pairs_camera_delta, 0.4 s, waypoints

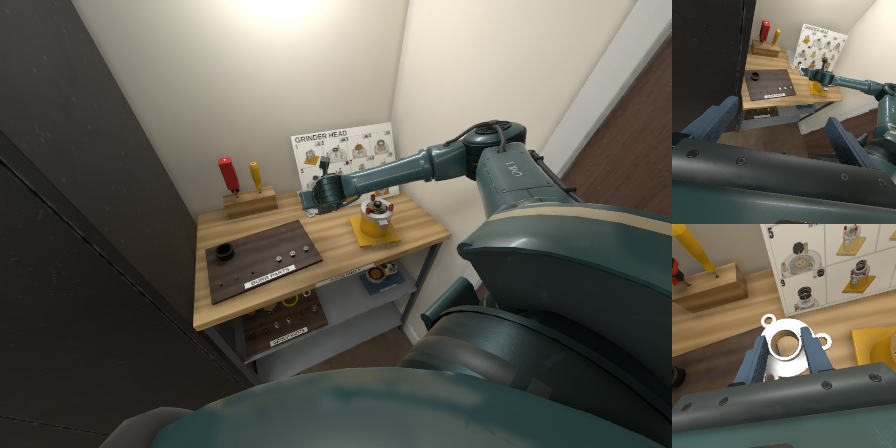R -62 -70 694, -26 2 97, 94 -23 25, 41. L -308 -19 -1, 12 -8 99, 98 -16 -14, 110. Base. Head -38 42. Camera 574, 0 -74 -67

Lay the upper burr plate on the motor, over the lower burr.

R: position x=+154 y=-34 z=+5 rotation rx=-0.1 ry=+17.2 rz=+15.1 grip=-13 | L: position x=+0 y=+1 z=+0
